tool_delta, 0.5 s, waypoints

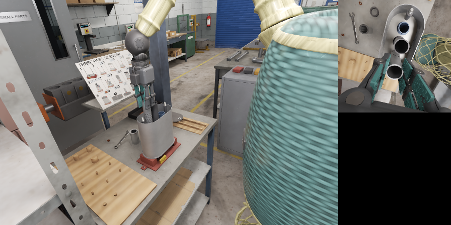R -119 319 662, -1 100 -1, 82 0 -57, 28. Base. Camera 627, -4 49 87, 100 7 0

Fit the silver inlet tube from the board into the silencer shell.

R501500512500500500492 B500500500
